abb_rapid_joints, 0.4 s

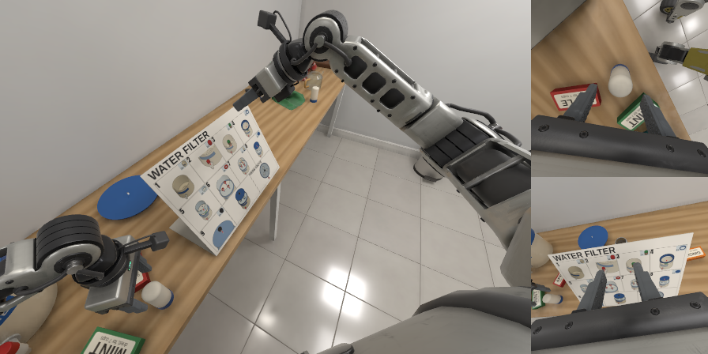R joints 65 40 -47 100 -104 69 -2, 557 -105 365, 49 58 -65, 77 -64 0, 43. L joints 42 55 -68 129 -122 92 -23, 304 191 114, 0 -1 -100, -100 2 0, 67. Torso joints 484. Base. Camera 117 -23 577, 66 -20 -73, -29 -96 0
T_ROB_R: MoveAbsJ [65.2,40.4,-46.8,99.6,-104.4,68.8,-1.9], vmax, fine, tool0;
T_ROB_R: g_MoveTo 42.6;
T_ROB_L: MoveAbsJ [42.2,54.6,-67.7,128.8,-121.6,91.5,-22.6], vmax, fine, tool0;
T_ROB_L: g_MoveTo 67.5;
Set_torso [483.7];
Set_base [0.0,0.0,0.0];

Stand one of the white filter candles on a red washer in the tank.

T_ROB_R: MoveAbsJ [65.2,40.4,-46.7,99.6,-104.3,68.7,-2.0], vmax, fine, tool0;
T_ROB_L: MoveAbsJ [42.3,53.5,-68.2,128.6,-122.3,92.1,-22.0], vmax, fine, tool0;
